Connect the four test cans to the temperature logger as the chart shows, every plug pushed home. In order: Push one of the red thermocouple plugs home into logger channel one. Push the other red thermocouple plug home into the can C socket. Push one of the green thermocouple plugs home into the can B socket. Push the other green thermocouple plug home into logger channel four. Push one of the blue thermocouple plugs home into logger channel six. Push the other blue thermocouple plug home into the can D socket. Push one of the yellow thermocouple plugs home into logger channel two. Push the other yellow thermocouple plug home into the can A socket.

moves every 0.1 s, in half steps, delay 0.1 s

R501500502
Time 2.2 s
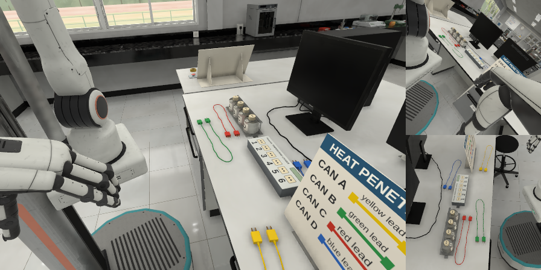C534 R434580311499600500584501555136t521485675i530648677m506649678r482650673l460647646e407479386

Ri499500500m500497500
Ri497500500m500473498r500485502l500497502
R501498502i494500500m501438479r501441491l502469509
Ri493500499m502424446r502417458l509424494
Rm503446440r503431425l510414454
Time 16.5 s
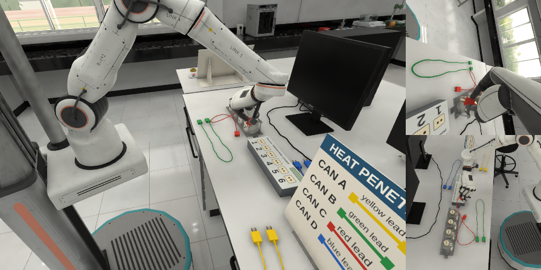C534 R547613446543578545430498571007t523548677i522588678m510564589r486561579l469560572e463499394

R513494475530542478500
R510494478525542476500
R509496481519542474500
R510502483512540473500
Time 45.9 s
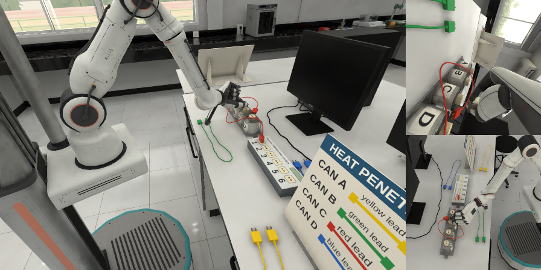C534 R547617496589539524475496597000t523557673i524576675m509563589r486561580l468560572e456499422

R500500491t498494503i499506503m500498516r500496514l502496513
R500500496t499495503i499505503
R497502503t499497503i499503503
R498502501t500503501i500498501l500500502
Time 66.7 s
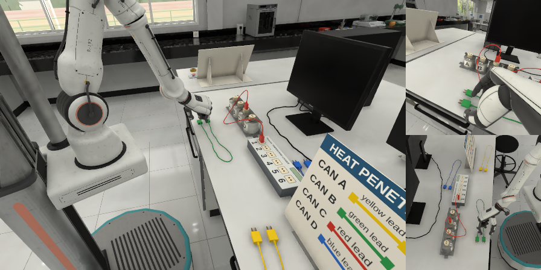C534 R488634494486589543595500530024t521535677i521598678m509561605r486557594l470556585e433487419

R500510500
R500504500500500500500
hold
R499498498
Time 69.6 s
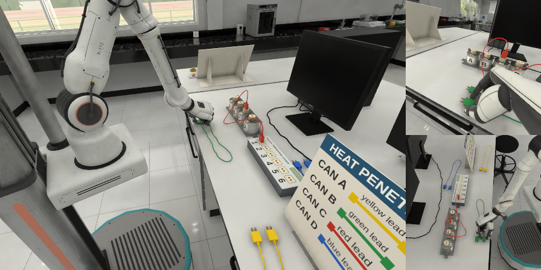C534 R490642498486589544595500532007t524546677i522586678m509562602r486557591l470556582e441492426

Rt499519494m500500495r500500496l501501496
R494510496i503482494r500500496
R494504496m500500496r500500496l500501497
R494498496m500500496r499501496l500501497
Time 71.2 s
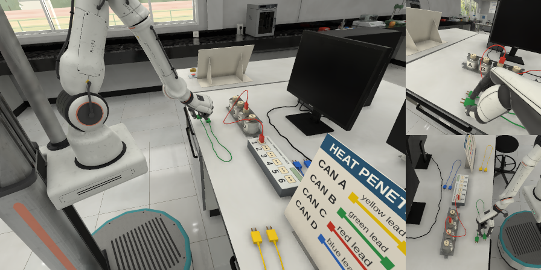C534 R489632498486589543594499533009t522545677i522587679m510564589r485560580l469559572e434487419

R511460504495484483500t502510497r500501500
R515460509490474472500t502508498i501492498
R523464512486466463500m499500501
R526470515484462459500t501509497i502490497
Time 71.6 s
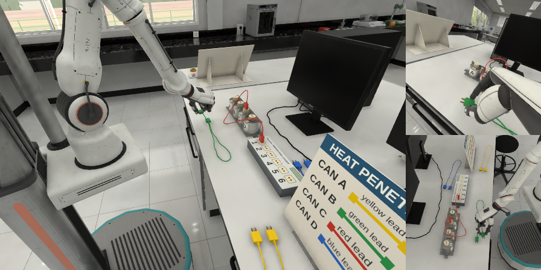C534 R494624499497594534585484550009t524545677i522587679m510564589r486561580l469559572e430485416

R531474517483462457500t501511497i502489497
R536474517483462455500t501512497i502488496
R543472518482464453500t501514497i502487496
R549470518482466453500t501515496i502486496m500500499
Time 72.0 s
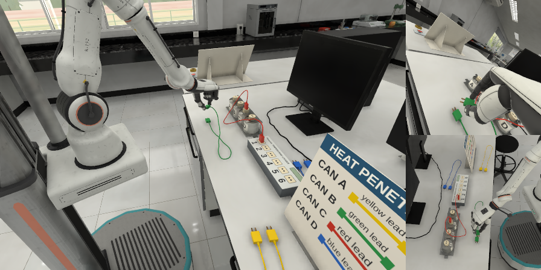C534 R503619502522595522559469575009t524545677i522586678m509564590r486561580l469559572e430485416

R552470519482468453500t501516496i502486496
R547474519482468453500
R539478515481468452500
R533482512480468450500r500501499
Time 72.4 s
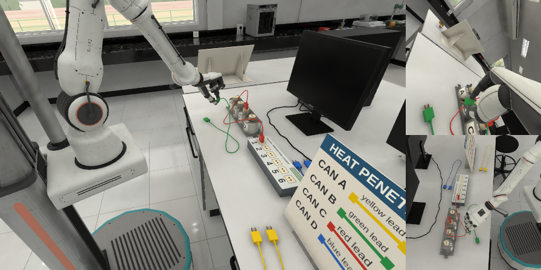C534 R514613506547587517530466589008t524546677i522586679m509564589r486561580l469559572e432486417

R530486509478468451500
R530488509478470451500
R531492511478472451500
R531496511480474454500
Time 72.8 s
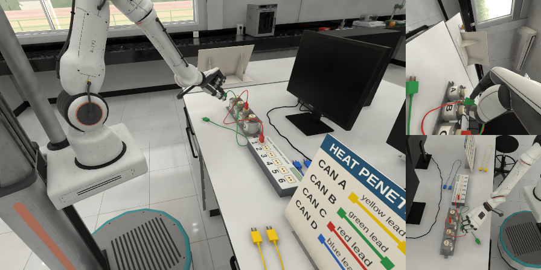C534 R523609509575564518493481598008t524546677i522586679m509564589r486561579l469559572e436488421

R534500509481478462500
R541504508484482468500
R543508509490490478500
R539510509498496490500
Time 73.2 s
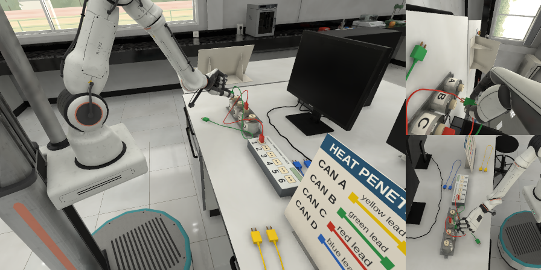C534 R533609512586546521478497597008t524546677i522586679m509564589r486561579l469559572e442493425

R528508505
R516504502
R506498499t501513496i501487496
R501498497500500500500t501509498i501491498
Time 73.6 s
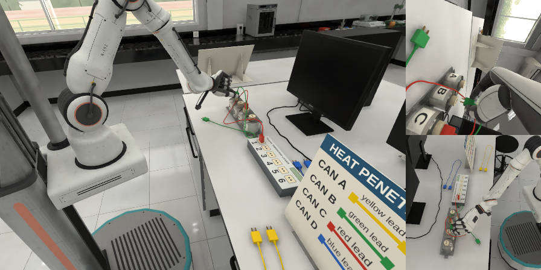C534 R537611513586545522477497597008t524546677i522586678m509564589r486561579l469559572e446495426

R501498497t501507498i501493498m500500501
Rm500500502r500499501l501500501
hold
hold
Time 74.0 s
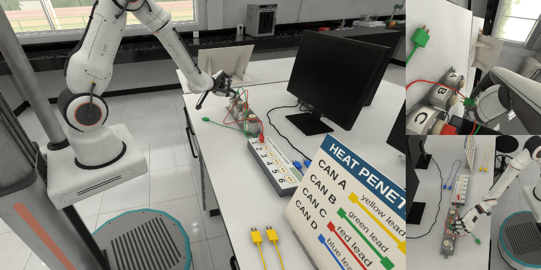C534 R538611513586545522477497597009t524545677i522587679m509564590r486560580l469559573e446495426

R508506503497500497500t500508498i501491498
R519512509496502495500t500509498
R522512510496504495500m500500499r499501499
R518508507494504496500t500511497i501489496l500500499
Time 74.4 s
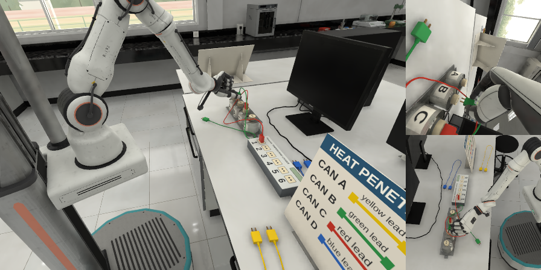C534 R541613514588544519478500598009t524546677i522587679m509564590r486560580l469559573e448497429

R511504504t501513497i502487496
R503506501t501515496i502486496
R499506498t501513496i502488496
R498506496t497509497i501490497
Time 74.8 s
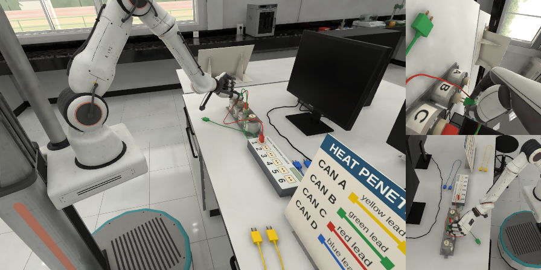C534 R543615515588543518479502598008t525546677i522587678m509564589r485561580l469559572e449499430

R498504496
R499504498
hold
hold
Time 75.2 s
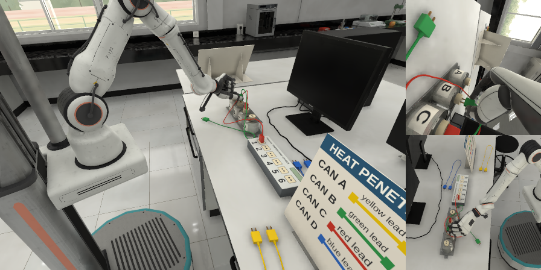C534 R543616515588543518479502598009t522545677i522586678m509564589r485561580l469559572e449499431

hold
R499502494
R501504493
R501504497t501511497
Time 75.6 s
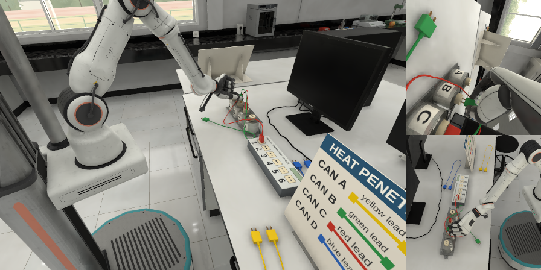C534 R543616515588543518479502598009t522545677i522586678m509564589r485561580l469559572e450500431

R500502504t501513497i502488497
R499502498t501514496i502486496
R500502491t502516496i503484496
R500502496t502518495i503482494
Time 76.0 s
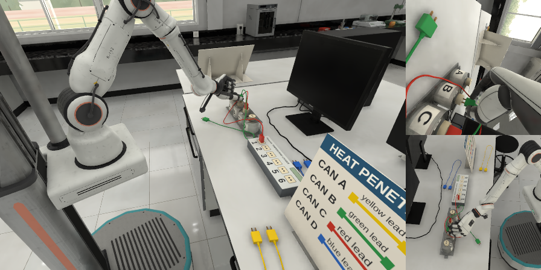C534 R543617515588543518479502598008t521546677i522587679m509564589r485561580l469559572e450500431

R499504503t502519495i503480494
R499504498
R500504491
hold
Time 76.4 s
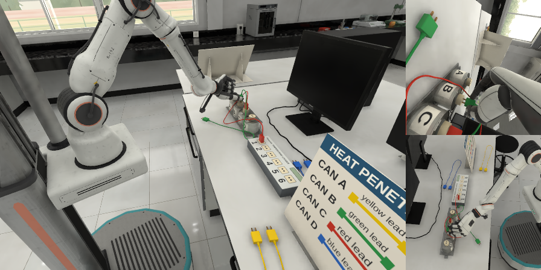C534 R543617515588543518479502598007t520547677i522587679m509564589r485561580l469559572e450500431

R501504497
hold
hold
hold
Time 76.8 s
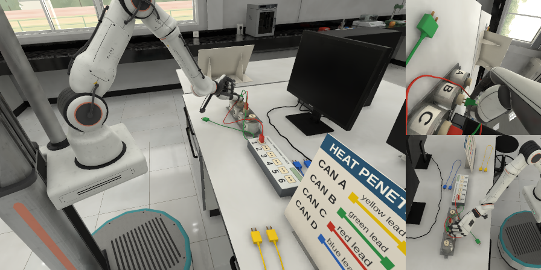C534 R543617515588543518479502598007t520547677i522587679m509564589r485561580l469559572e450500431

R499506498t504525491i505473490
R498506496t504527491i505471490
R500506491i505471489
R503508488t505527491
R501508493
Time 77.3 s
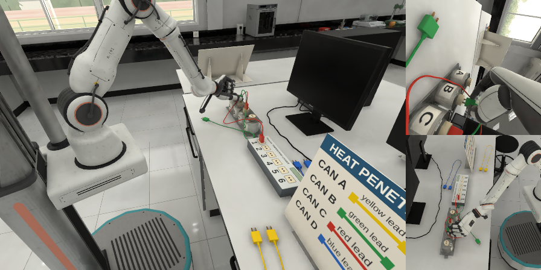C534 R543618515588543518479502598006t520548676i522587679m509564589r485561580l469559572e451500431

R499508498
R502510495
R503510488
R503512492498500501500
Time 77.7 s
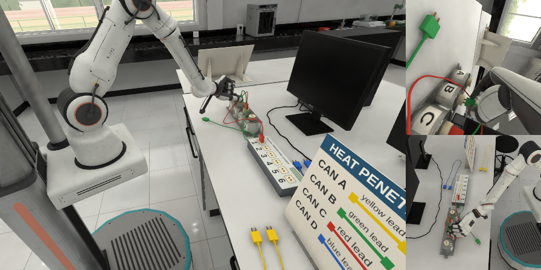C534 R543618515589543518479502598006t520548676i522587679m509564589r485561580l469559572e451501432

R501512497
R501514493
R503514488
R504516489
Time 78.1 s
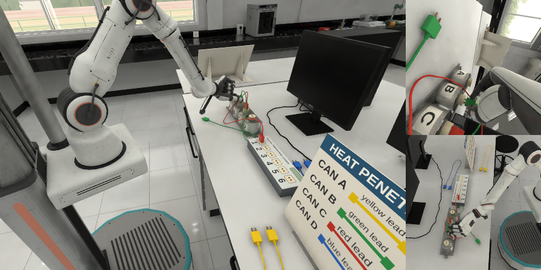C534 R543618515589542519479502598006t520548676i522588679m509564589r485561580l469559572e451501432

R504518494
R503518492
R504518489
hold
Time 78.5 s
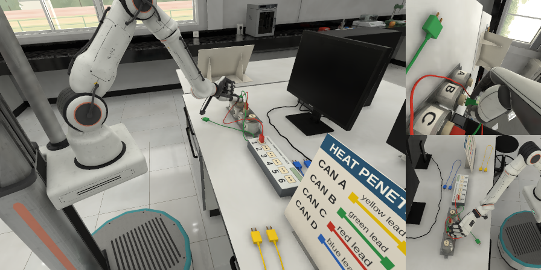C534 R543619515589542519478502598006t519549676i522588679m509564589r485561580l469559572e451501432

hold
R506516484t506530489i506466487
R506514480t506533487i507463485
R506516480t506533487
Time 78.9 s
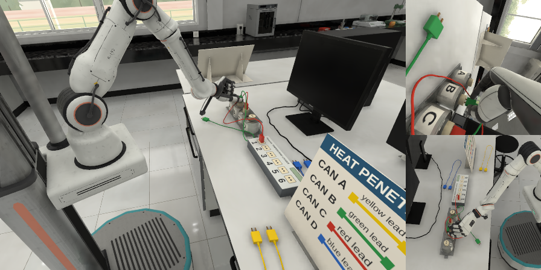C534 R543619514589542519478502598006t519550676i521589679m509564589r485561580l469559572e452501432

R507516482i507461484
R506518489
R504518494
R503520497
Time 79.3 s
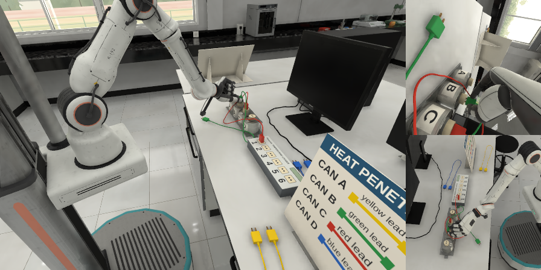C534 R543619514589542520478501598005t520551676i523590679m509564589r485561580l469559572e452502432

hold
R506514489
R506516484
hold
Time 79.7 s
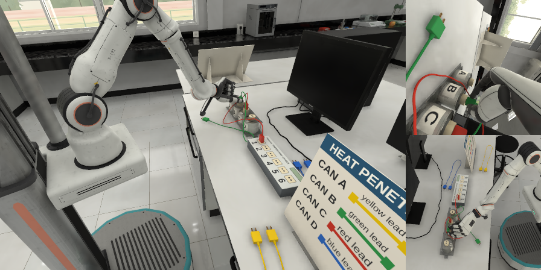C534 R543620514589542519478501598005t520551676i523590679m509564589r485561580l469559572e452502432

R506518489
hold
hold
R502506495498500501500
R499498498500500500500
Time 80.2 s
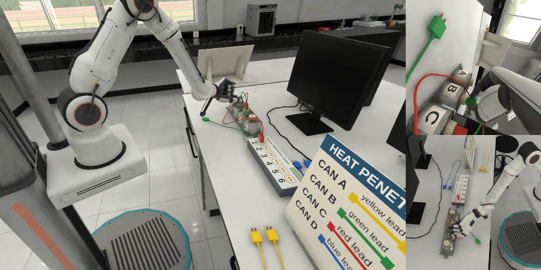C534 R543620514589542520478501598005t520551676i523590679m509564589r485561580l469559572e452502432

R499498498t504522492i504470489m500500503r500499502l501499502
Rt501504498i500489496m500500506r501497509l501498504
Rt500491500i498503498m500499513r500498507l501497510
Rt501489501i498505499m500499507r500498510l501498506
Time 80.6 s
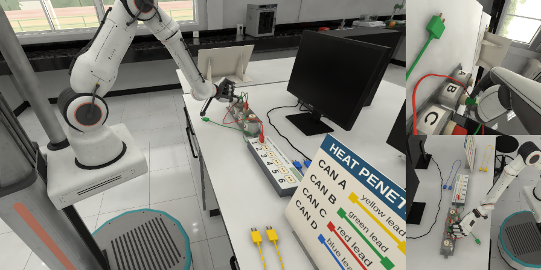C534 R543620514589542520478501598008t521547676i522590678m509563596r486558587l469557577e452502432

Rt501489501m500500504r500499507
Rt501495501i499503500m500500503r500498504l501500502
Rt500499500i499501500r500500502
R497496499t500501500i500499500m499500503l500500503
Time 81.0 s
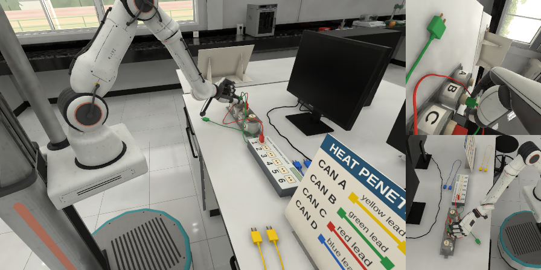C534 R543620514589542519478501598020t522538677i521595678m509562602r486557593l470556582e452502432

R487488495i500499500m499500503
R474474490t500498500i500502500l500500502
R455458487t500496500i500504500
R443448484502500504500m500500501
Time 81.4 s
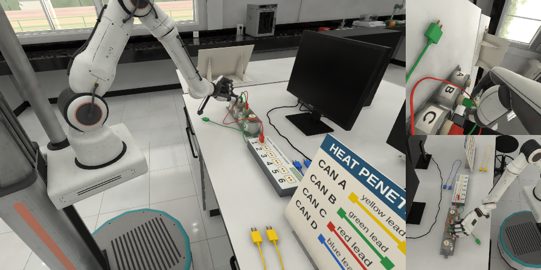C534 R539616513589542520478501598020t522537677i522596678m509562605r486557594l469556584e449499430

R437452482508502518500
R442464482515506535500
R456484484516510547500
R470500487517512554500
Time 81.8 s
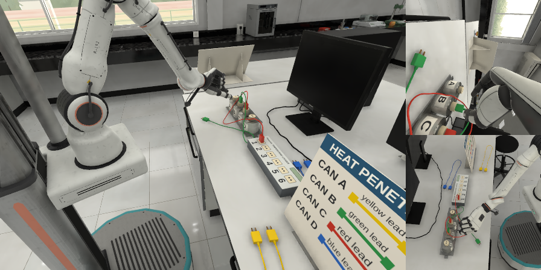C534 R524608509578559521483487598024t522534677i522598678m509562606r486557594l469556585e437488420

R476510489515514555500
R474514490512516553500
R468518488510516552500
R465524485510516552500
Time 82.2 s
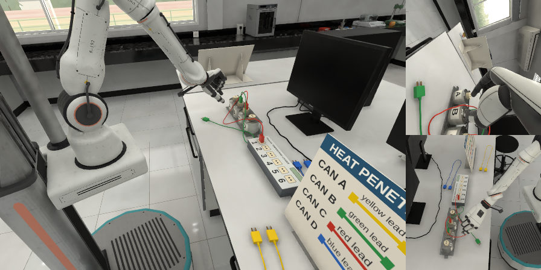C534 R516613507551583522502474597024t522534677i522598678m509562606r486557594l469556585e436487417

R465526485510516552500
R468526486512514552500
R473522488513516551500
R480518489512518552500
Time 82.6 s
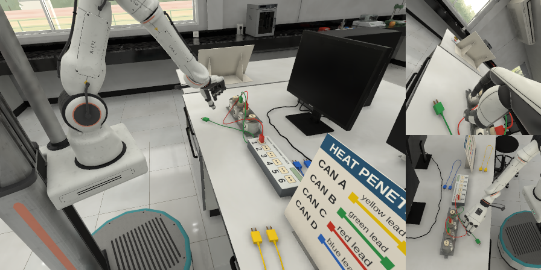C534 R508619505523594525521471593024t522534677i522598678m509562606r486557594l469556585e438488417

R485516491510516552500
R488518492508518553500
R491520493505518552500
R491522495502516549500
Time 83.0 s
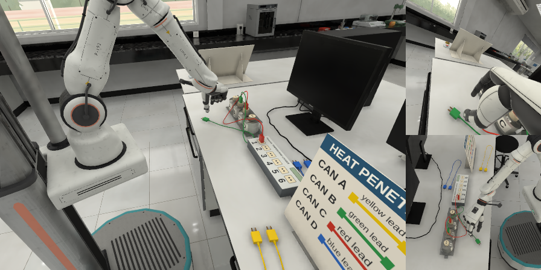C534 R503624504484594531546479586024t522534677i522598678m509562606r486557594l469556585e447492418

R491526495500516546500
R492530497500514539500
R491534500498510531500
R491536500497508523500
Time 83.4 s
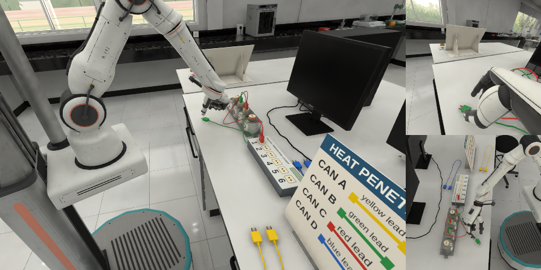C534 R500629503461586533557494582024t522534677i522598678m509562606r486557594l469556585e453497420

R494528501499504512500
R497518499500502504500
R500508500
hold
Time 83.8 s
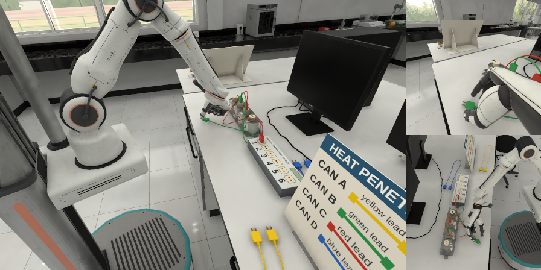C534 R499635504455583533560500580024t522534677i522598678m509562606r486557594l469556585e458501422

hold
hold
R499512503499502498500t500502500i500499500
R501526508499504498500t500507499i500495499m500500498r500500499l501500499
R501528506t500503500i500498500m500499500r500499500l501500500
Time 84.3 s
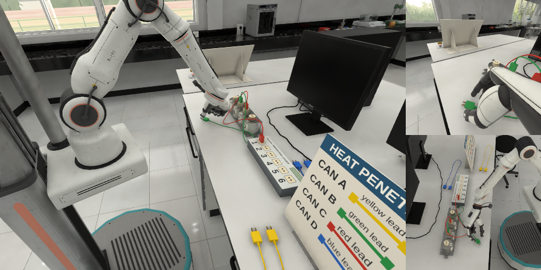C534 R499637504456583533561500580023t522535677i522597678m509562606r486557594l469556585e460503424

R500522500t500504499i500497499r500500499
R499516498t500508498i500491498m500500497r500501497l500500498
R499512498t499500500i500499500m500501500r500501500l500500501
R499512498t500504499i500496499m500500498r500500499l500500499
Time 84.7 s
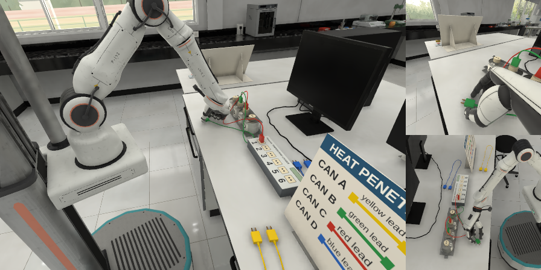C534 R499642505456583534561500579011t522543675i522590677m509562603r486557592l470556583e462506425

R499514498t500509498i501491498m500500496r500500496l501501496
R497518499t499506499i500494499r500500496l501501496
R497522499t498508498i500493498m500500495r500500496l501501496
R495522498t498511497i501491497m500500496r500501496l501501497
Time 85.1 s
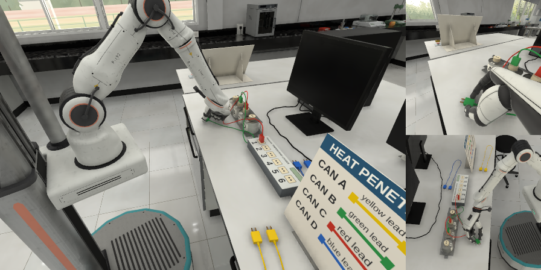C534 R500643505456583534561500579008t525545675i523587676m509562599r486557589l470557580e463506426

Rm500500496l500501497
R492514497t497512497i500491498m500500496r500501496l500501497
R492508497i500491498m500500496r499501496l500501497
R494502496m500500496r499501496l500501497
